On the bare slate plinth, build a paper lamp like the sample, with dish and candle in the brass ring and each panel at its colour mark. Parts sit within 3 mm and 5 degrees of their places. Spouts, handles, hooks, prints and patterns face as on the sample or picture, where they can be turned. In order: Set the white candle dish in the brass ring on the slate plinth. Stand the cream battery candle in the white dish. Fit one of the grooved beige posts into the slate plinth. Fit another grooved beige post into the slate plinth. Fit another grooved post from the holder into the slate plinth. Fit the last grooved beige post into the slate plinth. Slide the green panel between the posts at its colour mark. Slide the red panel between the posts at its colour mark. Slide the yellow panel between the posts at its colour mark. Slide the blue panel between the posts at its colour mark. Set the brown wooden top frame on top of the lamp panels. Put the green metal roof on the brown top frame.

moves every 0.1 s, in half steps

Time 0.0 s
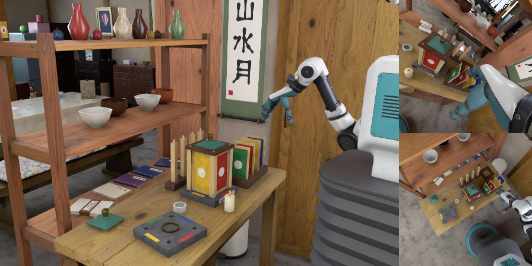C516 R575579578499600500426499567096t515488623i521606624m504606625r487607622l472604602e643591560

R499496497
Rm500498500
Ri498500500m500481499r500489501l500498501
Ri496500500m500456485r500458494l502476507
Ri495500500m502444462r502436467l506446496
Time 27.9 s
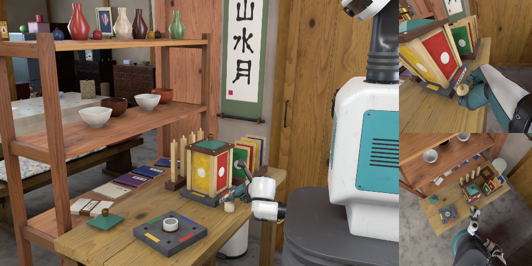C516 R531646548435564541553500585018t515522624i516568625m506543571r490540563l479539557e621621476

Rm500500497r500500497l501501498
Rm500500497l501501498
Rm500500497r500500497l501501498
Rm500500497l500500498
R496494498m500500497r500501497l500500498
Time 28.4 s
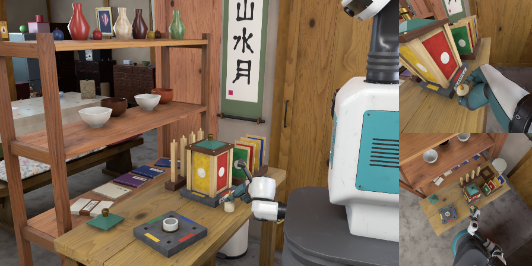C516 R531645548435564541553500585018t515522624i515567625m506543567r490540559l479540554e621621476

R495476496500496500500
R491458491500492500500m500500497r500501498l500501498
R479448483500482500500
R465452475500472500500m500501498r499501498
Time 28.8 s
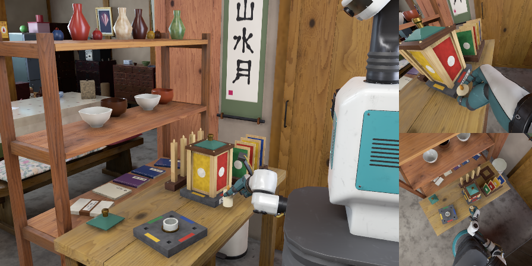C516 R528638546432564535546500589018t515522624i515567625m506544563r490541557l478541552e621621476

R456462468500462500500
R455472465500460500500
R454480467500460500500
R454482467500460500500
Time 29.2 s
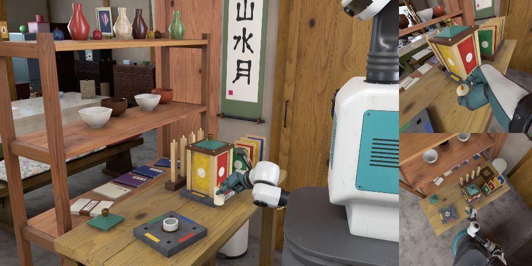C516 R520634539426565518524500597019t515522624i515567625m506544563r490542556l478541551e622621477

R452482466502460501500
R452482466500460500500
R452482466500460500500
R454482467500460500500
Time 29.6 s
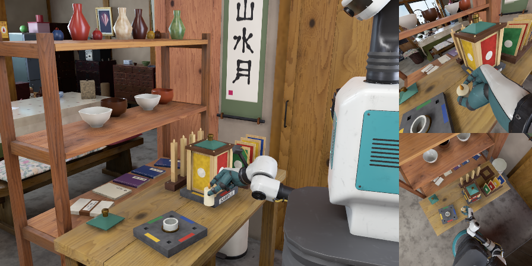C516 R511631532424565498497500600019t515522624i515567625m506544563r490542556l478541551e620621479

R452482466500460500500
R452482466500460500500
R452482466500460500500
R452484466500460500500
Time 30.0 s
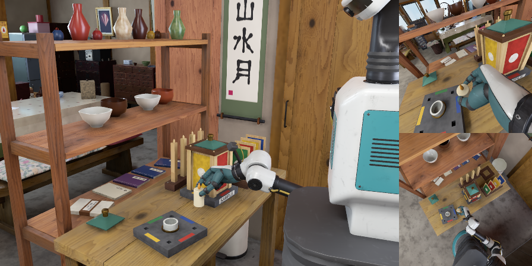C516 R501628524428564475467500595019t515522624i515567625m506544563r490542556l478541551e616621483

R452482466500460500500
R449482467500460500500
R450482465500460500500
R450484465500460500500
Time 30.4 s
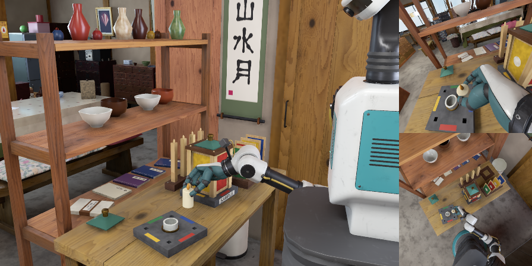C516 R491625517437564456443500582019t515522624i515567625m506544563r490542556l478541551e608621490

R450484465500460500500
R450484465500460500500
R452488466500460500500
R454494467500462500500
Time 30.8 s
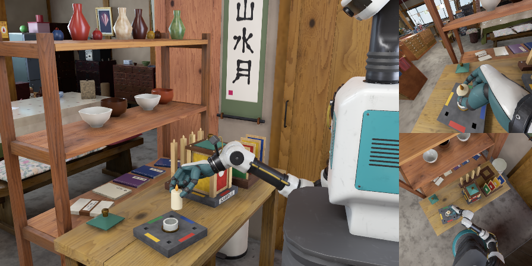C516 R482623510451564441423500564019t515522624i515567625m506544563r490542556l478541551e598620495

R462508473500468500500
R471522477500478500500
R485526486500488500500
R494520493
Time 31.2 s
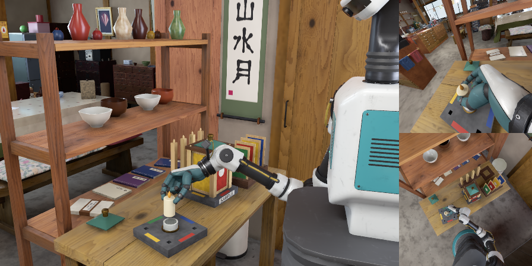C516 R477627506460564435415500553019t515522624i515567625m506544563r490542556l478541551e590620495

R501510498
hold
hold
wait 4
R504496497
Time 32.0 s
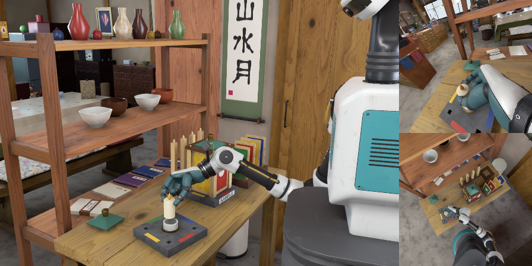C516 R477628506459564435415500553019t515522624i515567625m506544563r490542556l478541551e590620495

hold
hold
hold
R501512498
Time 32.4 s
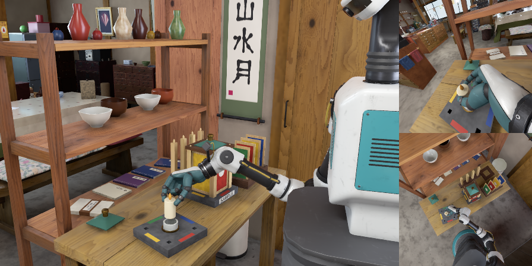C516 R478628506459564435415500553019t515522624i515567625m506544563r490542556l478541551e590620495

R501524498
R501528498
R499520497500500500500
R499522497
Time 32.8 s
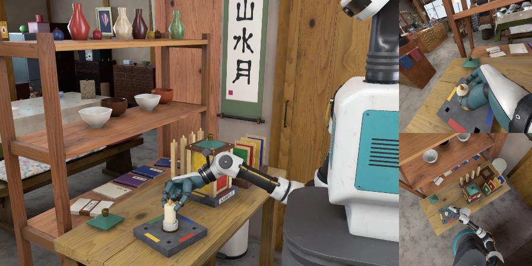C516 R478633506459564435415500553019t515522624i515567625m506544563r490542556l478541551e591620494

R501524498
R501518498
R501510498
hold
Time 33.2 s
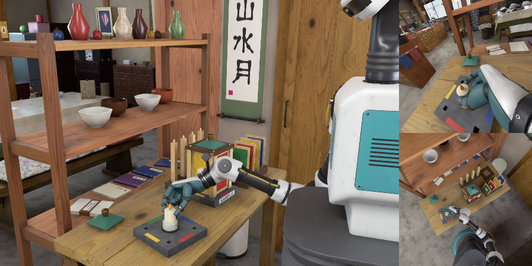C516 R478637506459564435415500553019t515522624i515567625m506544563r490542556l478541551e591621493

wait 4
Rt500509498i501492498
R501494498t500499500i500499500
Rt500498500i500502500
R499490497t500496500i500504500
R499474497t500491500i500512500m500499503r500499502l500499502
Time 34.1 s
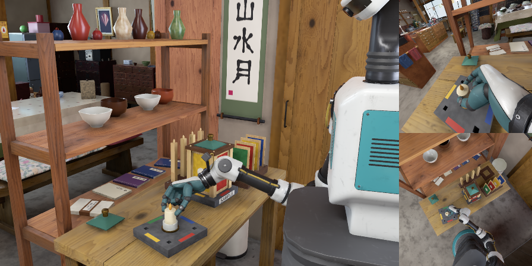C516 R478637506460564435415500553022t515520624i515570625m506544563r490542556l478541551e591621493

R500452500t500489500i500514500m500500506r501497503l500499504
R505428513503506499500t500493500i500510500m500498507r500499506l500499503
R510412529504512497500m500500506l501499505
R518410555507522494500t500501500m500500506r500500503l501499504
